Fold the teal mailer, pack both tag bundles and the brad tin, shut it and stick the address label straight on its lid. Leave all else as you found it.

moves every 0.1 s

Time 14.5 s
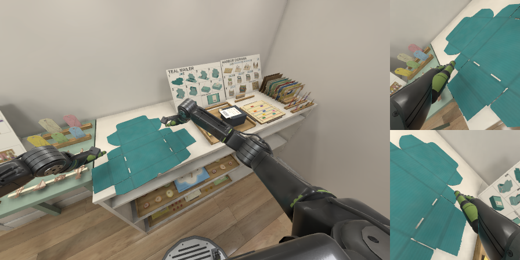C544 R481630375507599490445512583028t556604575i526640601m505653602r482645597l460623585e551590315 L398629316505599489539488409028t556396575i526360601m505347602r483355597l460377585e370561232

R505532497 L504532498500499500500l500500501
R502528499 L503528499e502507507
R501522499 L502522499
R501516499 L501514499
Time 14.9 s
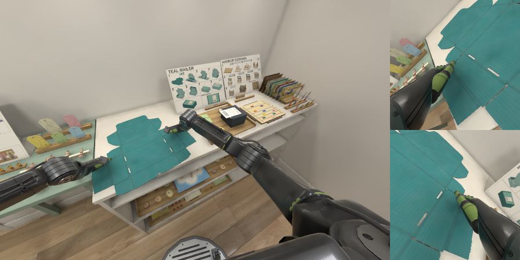C544 R481641375507599490445512583028t556604575i526640601m505653602r482645597l460623585e552595312 L398641316505599489540488409028t556396575i526360601m505347602r483355597l460377585e371565234

R501508499 L501508498
hold
Ri501503496m500499501
R502502499 Li501497496m499500501
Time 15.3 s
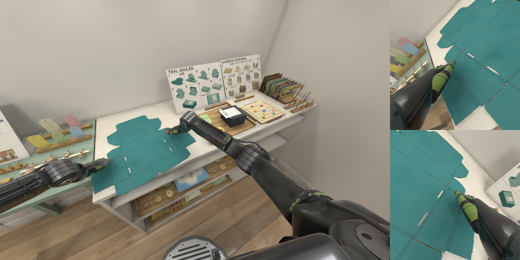C544 R481642375506599491445511583029t556604575i526642599m505654601r482645597l460623585e552596312 L398642316505599489540488409029t556396575i526359601m505346601r483355597l460377585e371566235

R503502497i501503496 L502500499i501497495
R508501488i501502496 L506499493i501496495m499501501
R514501479i501502496m500498503 L510499487i501496494m500501501
R519501473i501502496 L512499483i501497495m500501501
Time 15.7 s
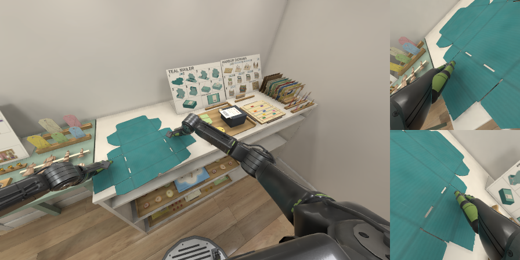C544 R485642369506599491445511583030t556604575i527643598m505655600r482645597l460623585e557599310 L401642312505599490540489409030t556396575i527357598m504346602r483355597l460377585e371566233

R520501472i501502495m500497504 L512499483i500499498m500501501
R520501471 L512500483i500500499m500500499
R519500472i500500498m499496504 L512500483m501501500
R519500472i499499502m499495505 L511500483i500499499m501500498
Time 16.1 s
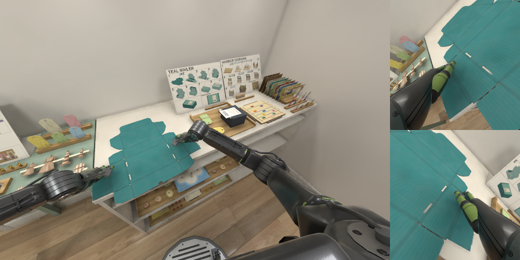C544 R492642358506599492445510583031t556604575i527644594m504655600r482645597l460623585e568603306 L405642306505599490540489409028t556396575i527360601m504347603r483355597l460377585e370566230

R520500472i499498504 L511500483i500498497
R519501473i499499503m500496504e523503491 L512500483m501499497
R517499477498500500500i500500501 L510499485499501500500i500497496m500499497
R515492489499495500500m500496504 L501491490500505500500i500497496m500499497
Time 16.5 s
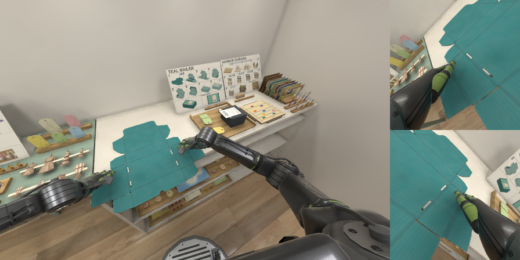C544 R498642350506599492445510583030t556604575i527644597m504654601r482645597l460623585e577605302 L409641300504599490539489409028t556396575i526359601m505347603r483355597l460377585e370566227

R513483502500490500500i500501498m501496505 L491482495501510500500m500498495
R511477510501489501500m501499502 L486477498502512501500m500496495
R509479510501490501500i500500499m500502498 L487479498502511501500m500498497
R506487506500493501500i500499501m500503497 L493487498501506500500m500501502
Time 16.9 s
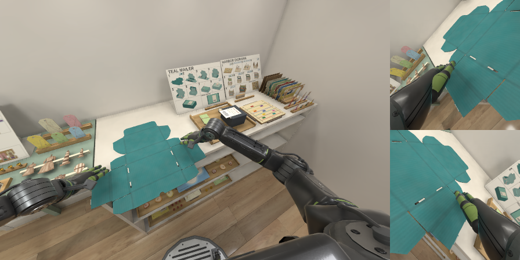C544 R503633352506600494432509573029t556604575i527644596m504652604r482645597l460623585e583600304 L404633299502600492524492403030t556396575i526359600m504344599r483355597l460377586e369561218

hold
Lm500502502
hold
hold
hold
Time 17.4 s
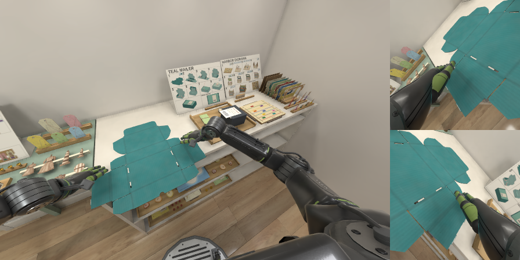C544 R503633353506600493431509572029t556604575i527643597m504653602r482645597l460623585e583600304 L404633299502600492523491403028t556396575i526359600m504347602r483355597l460377586e369560216

R499500484502496502500 L492497503500505500500
R496501468503491504500 L483495508501510500500
R494502454504487505500 L476493512502514500500
R493502448504485506500 L472493514502516500500
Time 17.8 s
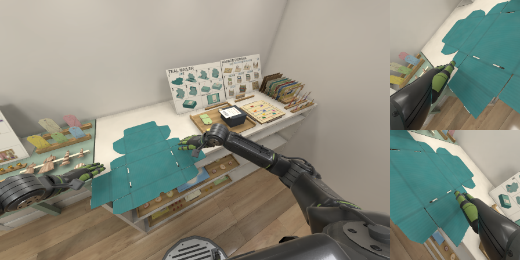C544 R501634342502600498423503564029t556604575i527643597m504653602r482645597l460623585e588602299 L397632302501600492511492401028t556396575i526359600m504347602r483355597l460377586e369559214

R492503445504484507500 L469492515502517500500
R491503445504484508500 L470492515503517500500
R489504445503485507500 L473493517503517500500
R486506448503488506500 L476495519502517499500
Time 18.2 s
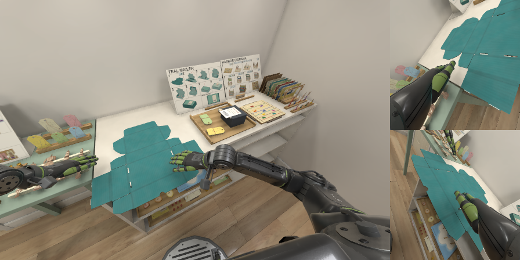C544 R497635321492600503412492547029t556604575i527643597m504653602r482645597l460623585e595606290 L385629308500600495489495401028t556396575i526359600m504347602r483355597l460377586e369559216

R478509452502491504500 L481498523502517497500e500504524
R471511455501495502500 L486501525501516495500e501504532
R468512460500498501500 L491502524501513495500
R470513466 L494501518501510496500
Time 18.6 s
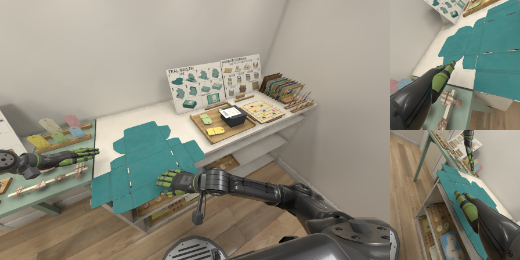C544 R485640299487599505408486536029t556604575i527643597m504653602r482645597l460623585e587616284 L377629319506600496464499407028t556396575i526359600m504347602r483355597l460377586e370561228

R479514477 L498500509501506498500
R489516487
R496518495
R499520500
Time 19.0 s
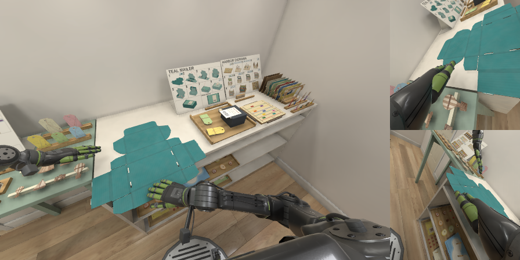C544 R478647293487599505408486536030t556604575i527643597m505654602r482645597l460623585e581621280 L376630322507600497459500409028t556396575i526359600m504347602r483355597l460377586e370562231

R500520502m500500499
R500520502 L502500501500501500500
R501512501m499499502r500499502 L508507506501503496500
R501504500m499499502r500499502 L516514511503505492500
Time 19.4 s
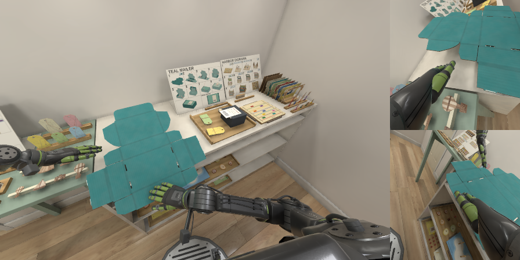C544 R478655294487599505408486536030t556604575i527643597m504654601r483645597l460623585e582622277 L377631323510600497458502409028t556396575i526359600m504347602r483355597l460377586e371563233

Rm500499501 L523519517504508490500
L528521522504510488500
L533517526502510487500
R501499500500500500500 L536512529500511488500
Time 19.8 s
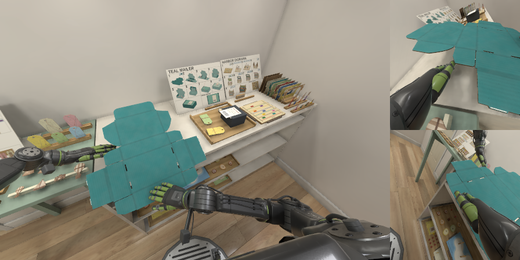C544 R478655294487599505408486536029t556604575i527643597m504653602r483645598l460623585e582622277 L389640332526596499447514416028t556396575i526359600m504347602r483355597l460377586e376573246

L538507530500511489500
Rr499500500 L537505529500510489500
L531504525499509491500
R501498499r498500500 L523503519499507494500
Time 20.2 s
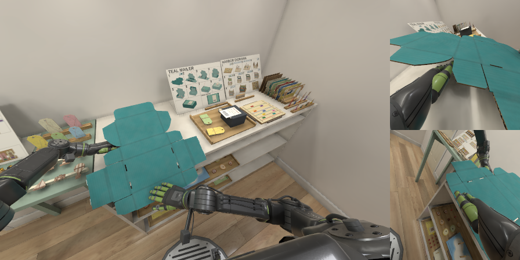C544 R478655293487599505408486536029t556604575i527643597m505653602r483645598l460623585e582622277 L404643345541591493438523425028t556396575i526359600m504347602r483355597l460377586e389581265

R501488499e498497507 L513501509500503497500
R501477498e497495510
R501471498
R499471499r501500500 L500498499
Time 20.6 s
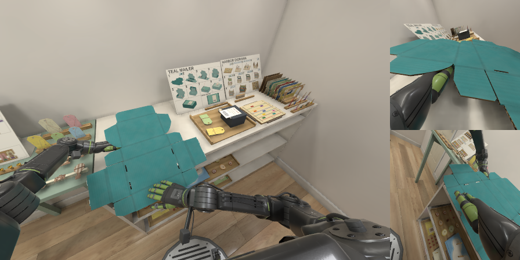C544 R478647293487599505408486536029t556604575i527643597m505653602r481645598l460623585e581621280 L407643347543590492436524427028t556396575i526359600m504347602r483355597l460377586e394583270

R493475510498503501500
R485480522495506503500
R476485533493509505500
R470490539492510506500
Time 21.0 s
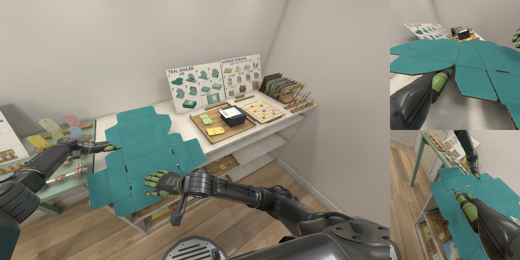C544 R471639301483599500412485544029t556604575i527643597m505653602r482645598l460623585e573620286 L407644347543590492436524427028t556396575i526359600m504347602r483355597l460377586e394583270

R470498540492510506500
R474506535493509506500
R485517521496506504500
R496524508
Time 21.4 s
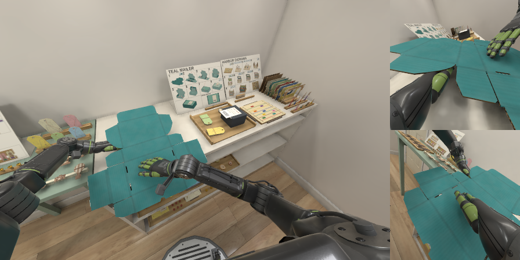C544 R460641315476597492419484556029t556604575i527643597m505653602r483646597l460623585e563621288 L407644347543590492437524427028t555396575i526359600m504347602r483355597l460377586e394583270

R501527500
R502528499r498498502 Lt501500499
R502528499r497495505l500501500
R503528498m499497504l499500500
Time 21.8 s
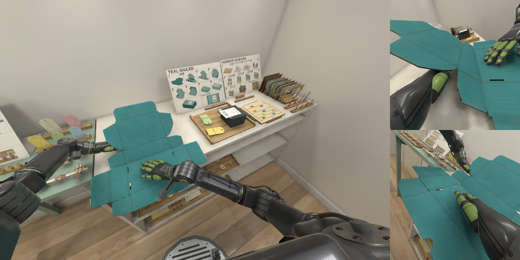C544 R459650316473596495420480556031t556604575i527643597m505657597r484649592l460625583e564623285 L407644347543590492437524427028t553396575i526359600m504347602r483355597l460377586e394583271

R503520498m499496505r497494508l499498503 Lt502500499
Rr497493509l499498503 Lt504500499
Rm498494507r497491511l499495506 Lt502500499
Rr496493509 Lt503500499
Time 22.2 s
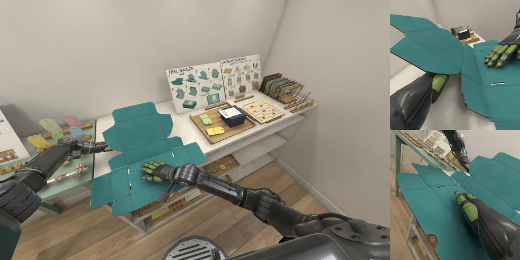C544 R459651317471596498420477556032t556604575i527644596m505657597r484649592l460626582e565624284 L407643348543590492437524427028t554396574i526359600m504347602r483355597l460377586e394583271

Rm498494508r496492509l499495506
R504514497r496491510 Lt504501499
Rm498493509r496491511l499494506
Rm498491510r496490511 L501497499
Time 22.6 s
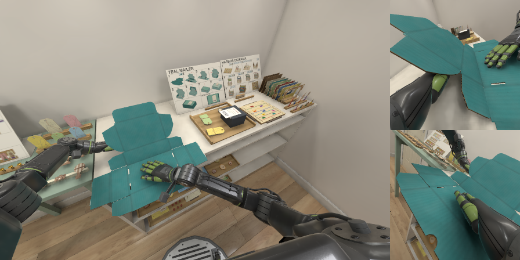C544 R459651317470595499420476555031t556604575i527643597m505657598r483649593l460625583e565624283 L407643348543590492437524426028t555395574i526359600m504347602r483355597l460377586e394583271

Rm498491510r496488513 L503488496500502500500
Rm498491510 L506478493501503500500t503501500
Rl500495505 L508473489501503500500
Rm498492508l500495505 L510473484499502500500
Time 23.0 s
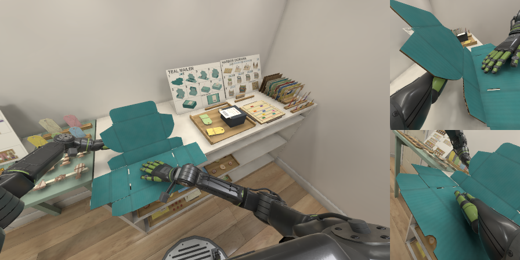C544 R459651317470595499420475555030t556604575i527643597m504655600r482647595l460623584e565624283 L409637345543590491434524428028t554396574i526359600m504347602r483355597l460377586e388580266

Rm499492508r497488512l500495506 L510475482496500499500t505502499
Rm499491509 L511479480492499499500
Rm499491510r497487512 L512482478489498499500
R506516496m499491510r497487513 L513484478487497500500t503501500
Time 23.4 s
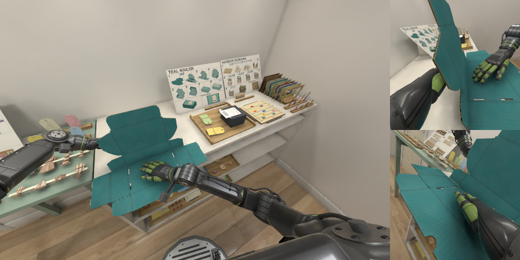C544 R458651317470595499420475555030t556604575i527643597m504654601r482646595l460623585e565624284 L414627336544588482436517425028t556396574i526359600m504347602r483355597l460377586e381574257

Rr497487513 L513486477486497501500t506502500
Rm499490510l501496505 L514488476485497502500
Rr497486513 L515492475485496503500t503501500e492487490
Rl501496504 L516496475486496503500e493488490
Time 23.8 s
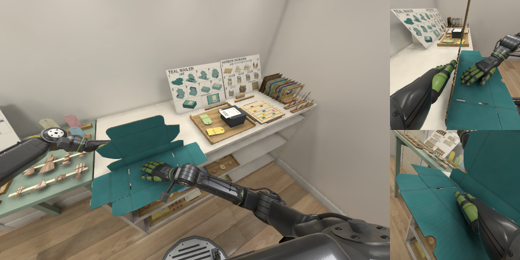C544 R459651317470595499420475555030t556604575i527643597m504654601r482646596l460623586e565624284 L419623326544583465441498420029t559397574i526359600m504347602r483355597l460377586e377569252

Rr497486513l501494506 L516498475488496503500e493490488
Rr497486513l501495505 L517501474489497504500t501501501e494492489
Rl501496503 L516505474490498504500t501501501
Rr497486513 L516508476492498504500t500501501
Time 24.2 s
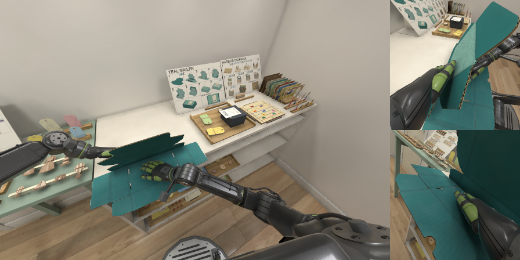C544 R459650318470595499420475555029t556604575i527643597m504653602r482645596l460622586e565624284 L426623314542578454445482418029t559397574i526359600m504347602r483355597l460377586e374565247

Rr497486514l500497503 L513513479495499503500i501498498
L510514483t497499500i501498498
Rm500490509r497485514 L501501499501501500500
Rr497485514l501496504 L491486515503502500500i500499498r500501501
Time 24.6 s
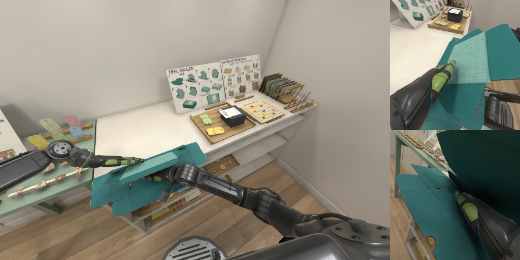C544 R459650318470595499420475555030t556604575i527643597m504653602r482646596l460622586e565624284 L429627309542578453447478418031t556397575i527356597m504345600r483355597l460377586e373566244

Rl501497504 L480479528505503499500m500502503r500500501
Rm500489511r497485514l501497504 L472479534507503499500
Rm499489511r497484514l500497503 L463486533510503500500t499500500e506498516
L457493529512503501500e505498513
